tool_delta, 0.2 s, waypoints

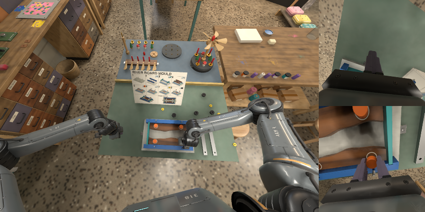R 167 804 56, 0 100 0, 100 0 -4, 29. L -273 753 115, 0 100 0, -21 0 98, 0. Base. Head -12 67. Camera 1706, 0 92 39, 100 0 0

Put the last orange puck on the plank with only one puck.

R500499512500500500472 L499500500500500500501 B500500500
